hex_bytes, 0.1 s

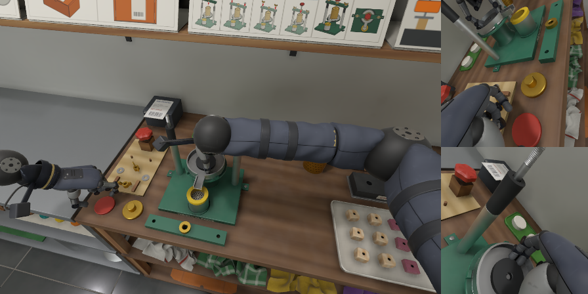R -41 465 390, 2 100 2, -14 -1 99, 53, tips 15 10 124, 24 78 125, 6 78 125, -10 41 59, -22 41 53. L -340 537 299, -1 100 0, -88 -1 -47, 35, tips 15 -12 112, 15 -82 113, 6 -44 74, -10 -41 66, -21 -40 59. Base. Camera 571, 0 73 68, 100 0 0

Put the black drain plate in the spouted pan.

80080080080080080073D8007D88007FE81A8008008177FE800800800800800800800800800800800800A17800800800800800800800800800800800800800800800800800800
